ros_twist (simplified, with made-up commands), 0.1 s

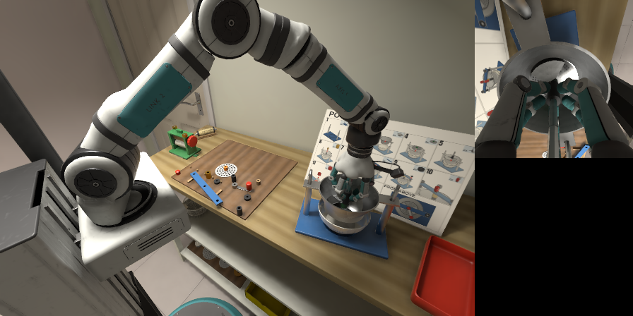R 627 -233 1156, 0 0 -100, -78 62 0, 29, tips 0 -23 145, 20 -6 146, 13 18 146, -13 18 145, -22 -7 146. Base. Camera 96 -456 1650, 44 70 -56, 81 -58 -10

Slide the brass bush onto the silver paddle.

twist: {linear: {x: 0.000, y: 0.000, z: 0.000}, angular: {x: 0.00, y: 0.00, z: 0.00}}
gripper: {position: 0.032}
thumb: {thumb_x: 0.000, thumb_y: 0.000, thumb_z: 0.000}
index: {index_x: 0.000, index_y: 0.000, index_z: 0.000}
middle: {middle_x: 0.000, middle_y: 0.000, middle_z: 0.000}
ring: {ring_x: 0.000, ring_y: 0.000, ring_z: 0.000}
little: {little_x: -0.007, little_y: 0.004, little_z: 0.012}
cmd_vel: {linear: {x: 0.000, y: 0.000}, angular: {z: 0.00}}
